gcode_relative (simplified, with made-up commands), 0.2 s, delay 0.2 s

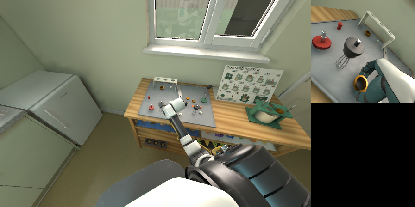R 472 -362 881, 0 0 -100, 90 -45 0, 40, tips 15 19 124, 24 73 125, 7 74 125, -10 40 60, -21 39 54. Base. Head -25 48. Camera 63 -38 1542, 61 -28 -74, -42 -91 0

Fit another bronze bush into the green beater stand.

G91 G1 X0.1 Y-0.6 Z14.4 A0.0 B0.0 C0.0 S25.3
M100 (ring) 0.1 0.8 -1.5
M100 (little) -0.5 1.0 -1.0
